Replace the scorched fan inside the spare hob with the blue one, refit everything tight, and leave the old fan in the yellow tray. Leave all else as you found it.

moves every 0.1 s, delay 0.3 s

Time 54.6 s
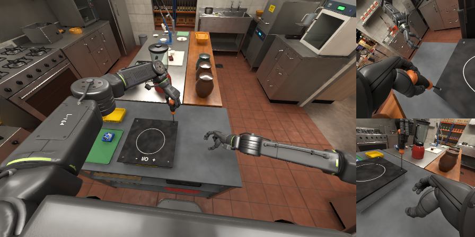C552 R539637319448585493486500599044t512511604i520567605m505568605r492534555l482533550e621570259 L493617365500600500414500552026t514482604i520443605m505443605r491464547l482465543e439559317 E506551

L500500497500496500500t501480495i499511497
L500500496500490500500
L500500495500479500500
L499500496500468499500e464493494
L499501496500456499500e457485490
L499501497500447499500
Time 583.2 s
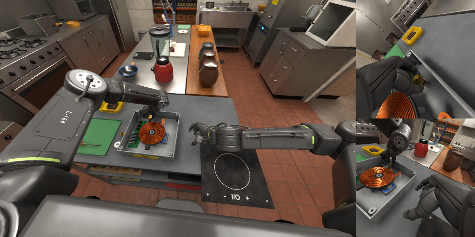C552 R516618317457590498495500600040t512503605i513575605m505536562r492534555l483533550e609565280 L458641365500600500597500475022t513479604i520444605m505443605r491466555l482468550e435554317 E506552

Lt502478493i499511496m500510496
L500499498500506500500t501480493l501500498
L500499498500514500500t501479493i498511497m500510496r500500498l501500498
L499499499500525500500t501480493r500500498
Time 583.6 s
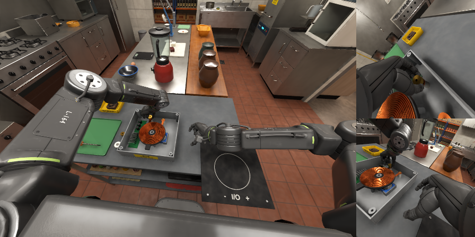C552 R516618317457590498495500600040t512503605i513575605m505536562r492534556l483533550e609565280 L458641365500600500597500475018t513477604i520447605m505446605r491466554l482467549e435554317 E506552

Re501500500 L499499499500535500500r500500498l500500498e483487496
L499499498500543500500
L500500498500548500500i499510496r500500498l500500498e465495490
Re499500501 L500500498500550500500e453509484
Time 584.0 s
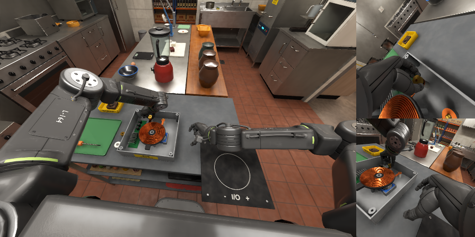C552 R516618317456590498495500600040t512503605i513575605m505536562r492534555l483533550e609565280 L458641365500600500591500459017t513476604i519448605m505446605r492466551l483467546e433553316 E506551

L500500498500551500500e446519478
L499499498500552499500r500499498l500499499e447521475
L499499499501552499500
L499499499501553500500e463508478
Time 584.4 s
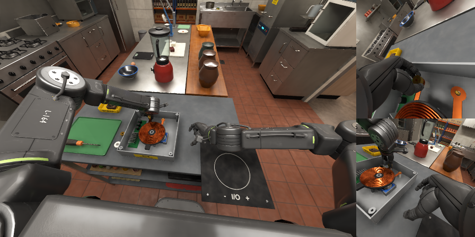C552 R516618317456590498495500600040t512503605i513575605m505536562r492534556l483533550e609565280 L458641365500600499559500419017t513476604i520448605m506446605r492466549l482467544e423550314 E506551

L499499499501553500500e468505479
L499499499501553500500
L499500499500552499500e484500488
L499500500500547499500e492496494
